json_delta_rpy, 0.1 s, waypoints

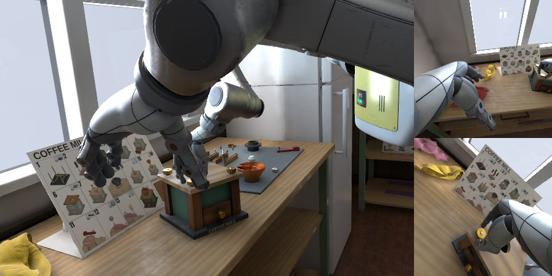R 566 -67 156, 0 -1 -100, 90 -43 0, 20, tips 14 26 134, 17 76 135, 6 46 79, -11 43 71. L 582 419 342, -9 -50 -86, -94 33 -10, 104, tips 9 10 133, 25 -112 135, 6 -113 135, -11 -113 131. Base. Camera 514 845 473, 0 -97 -23, -100 2 -8

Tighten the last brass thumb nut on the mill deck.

{"right": {"position": {"x": -0.1, "y": -1.7, "z": 13.1}, "rotation": {"roll": -0.1, "pitch": 0.0, "yaw": 0.2}, "thumb": {"thumb_x": -0.3, "thumb_y": 0.2, "thumb_z": 0.0}, "index": {"index_x": -0.5, "index_y": 0.0, "index_z": -0.1}, "middle": {"middle_x": -0.1, "middle_y": 0.2, "middle_z": 0.4}, "ring": {"ring_x": 0.0, "ring_y": 0.0, "ring_z": 0.1}}, "left": {"position": {"x": 0.1, "y": -0.2, "z": 0.0}}, "base": {"forward": 0.2, "left": 0.1, "turn_left": 0.0}}
